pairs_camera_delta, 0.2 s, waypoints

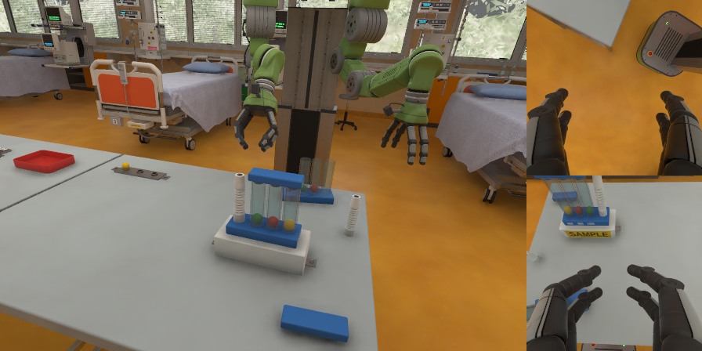R -26 -87 784, -17 97 -19, -97 -13 19, 36, tips 18 -26 147, 18 26 147, -18 26 146, -18 -26 146. L 424 -73 880, -6 91 41, -13 -41 90, 126, tips 18 74 147, 18 -74 147, -18 -74 147, -18 74 147. Base. Camera 415, 5 -91 -41

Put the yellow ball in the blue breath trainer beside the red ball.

R: position x=-56 y=-1 z=+8 rotation rx=+0.1 ry=+5.8 rz=+3.1 grip=+1 thumb thumb_x=+0 thumb_y=+0 thumb_z=+0 index index_x=+0 index_y=+1 index_z=+0 middle middle_x=+0 middle_y=+0 middle_z=+0 ring ring_x=+0 ring_y=+0 ring_z=+0 | L: position x=+0 y=+0 z=+0 | base forward=+0 left=+0 turn_left=+0.0
